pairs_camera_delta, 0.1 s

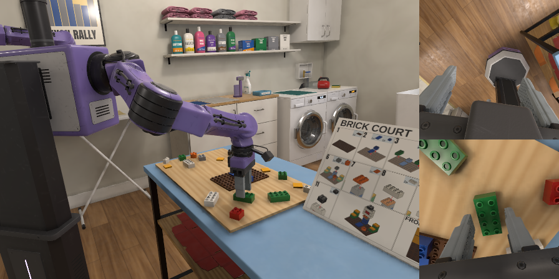R 110 164 866, 6 96 27, -48 27 -84, 46. L -662 -259 1302, 6 96 27, 97 1 -25, 94. Camera 444, -6 -96 -27

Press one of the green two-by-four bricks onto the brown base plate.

R: position x=+1 y=+12 z=+3 rotation rx=+0.1 ry=+0.0 rz=+0.0 | L: position x=+0 y=+0 z=+0
